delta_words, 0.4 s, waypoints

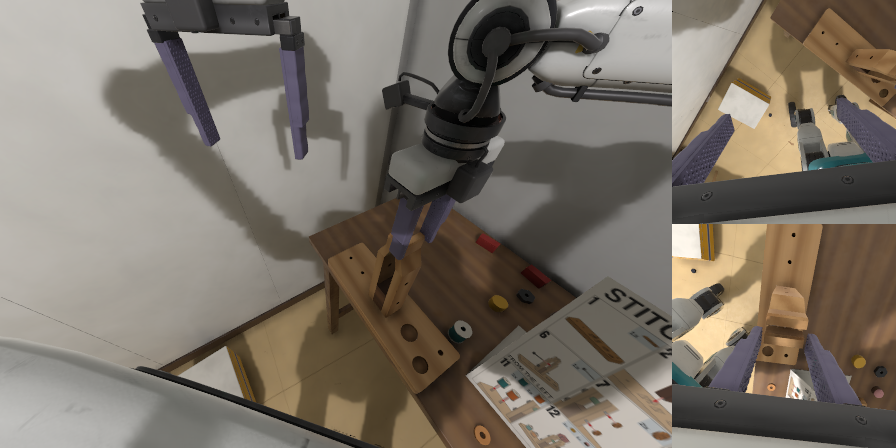R 123 287 230, 0 100 1, 86 -1 52, 54. L -114 153 300, 0 100 0, 97 0 -26, 128. Base. Head 15 47. Camera 559, 0 73 68, 100 0 0

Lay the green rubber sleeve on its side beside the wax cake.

R right 60 up 65 near 10 cw 4 tipleft 1 L right 0 B500500500 E500500
